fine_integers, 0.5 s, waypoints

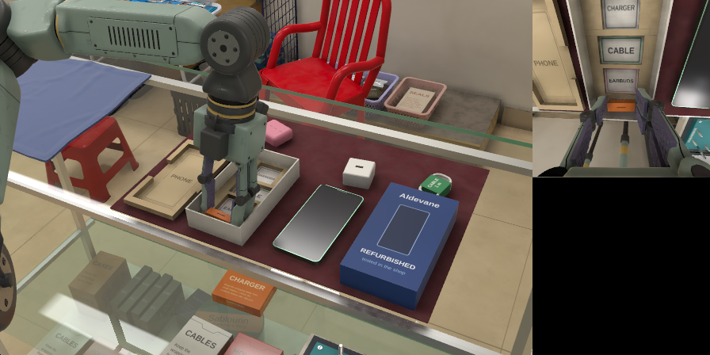R 543 -151 946, -17 8 -98, -3 -100 -8, 45. Camera 29 -542 1498, 67 41 -62, 48 -87 -6
54277,-15139,94598,-30485,370,2574,4497

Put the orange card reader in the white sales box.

53915,-14995,93906,-31391,376,-5,3680
